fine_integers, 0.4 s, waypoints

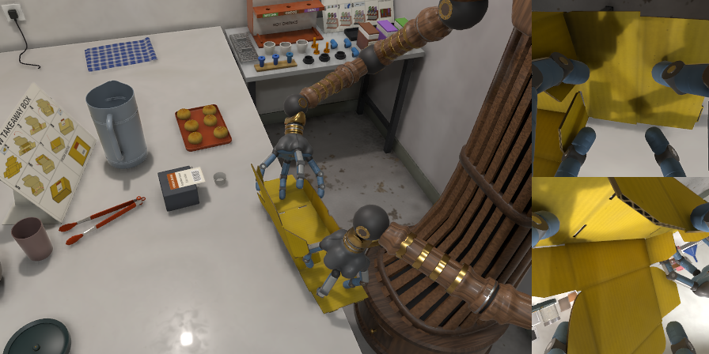R 604 -126 842, 29 79 -54, -9 58 81, 170, tips 0 -91 180, 100 0 178, 0 98 179, -99 -1 179. L 578 167 791, 19 -21 -96, -74 61 -28, 93, tips 0 57 179, 56 0 179, 0 -56 179, -56 0 179. Base. Camera 919 797 1836, -18 -70 -69, -97 25 0
60360,-12623,84215,761,25157,13120,16974,0,-9116,17984,10021,-4,17818,4,9818,17919,-9884,-56,17897,57828,16718,79122,-12847,27485,-4167,9318,0,5675,17889,5588,37,17888,-46,-5602,17887,-5633,-28,17900,0,0,0

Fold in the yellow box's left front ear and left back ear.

60283,-12457,83944,862,25097,13254,18729,0,-10928,17592,9621,-4,17918,4,9759,17917,-9817,-17,17924,58745,11689,79094,-13123,28022,-4009,9358,0,5686,17887,5637,-5,17886,82,-5763,17879,-5649,-28,17893,90,29,0
